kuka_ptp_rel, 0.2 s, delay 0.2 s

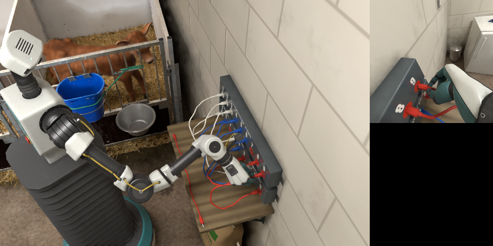R joints 22 46 83 3 -82 125, 492 -652 210, 66 -18 -73, -43 -89 -16, 0, tips 13 38 123, 16 56 124, 6 44 68, -10 40 59, -21 40 54. Torso joints 427. Base. Camera -141 -1089 1350, 40 54 -74, 76 -64 -5

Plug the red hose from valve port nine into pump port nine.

PTP_REL {A1 1.66, A2 -1.04, A3 -1.86, A4 -1.07, A5 0.58, A6 -0.99}
GRIP(0.1)
SET_middle({middle_x 0.0, middle_y 0.1, middle_z -1.9})
SET_little({little_x -0.2, little_y 0.4, little_z -1.3})
